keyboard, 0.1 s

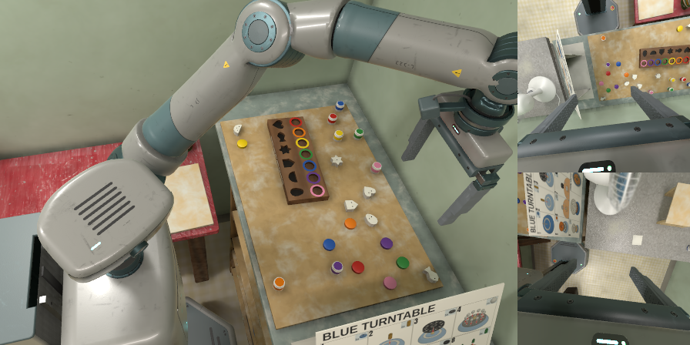R 217 548 -145, 0 100 0, 24 0 -97, 128. L 336 556 391, 0 100 0, -24 0 97, 128. Base. Camera 1888, 5 81 59, 100 -6 0

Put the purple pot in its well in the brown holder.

L> a1 f1 w1
